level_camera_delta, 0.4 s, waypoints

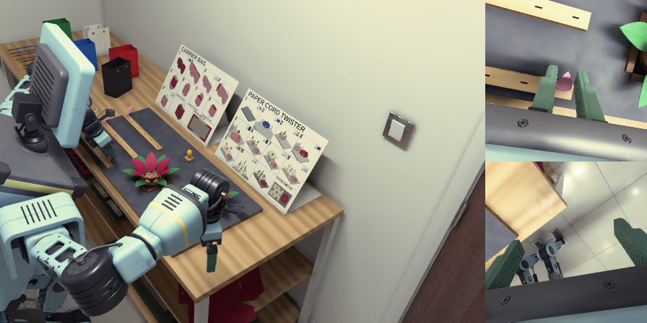R -19 854 739, 0 100 0, 25 0 -97, 110. L -399 988 1293, 32 91 26, 64 -1 -77, 22. Base. Camera 1062, 5 61 79, 100 -9 0

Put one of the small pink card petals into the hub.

L500500500500500500497
